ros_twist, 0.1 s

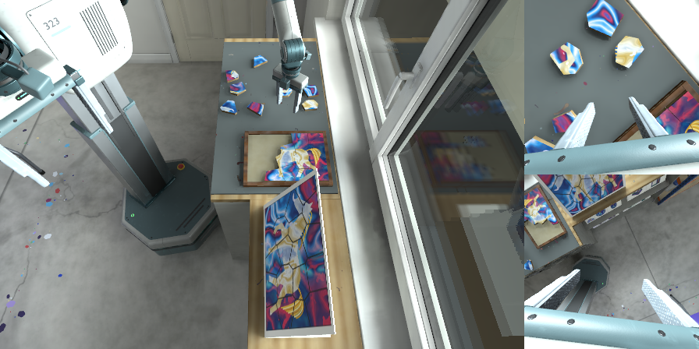R 458 -251 561, 0 0 -100, 0 -100 0, 128. L 490 459 73, 1 0 -100, 100 -2 1, 70. Base. Camera 905 -302 1004, -29 40 -87, 81 58 0

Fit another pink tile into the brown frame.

right_twist: {linear: {x: 0.000, y: 0.000, z: 0.000}, angular: {x: 0.00, y: 0.00, z: 0.00}}
right_gripper: {position: 0.128}
left_twist: {linear: {x: -0.148, y: 0.201, z: -0.027}, angular: {x: -0.05, y: 0.00, z: 0.78}}
left_gripper: {position: 0.070}
cmd_vel: {linear: {x: 0.000, y: 0.000}, angular: {z: 0.00}}
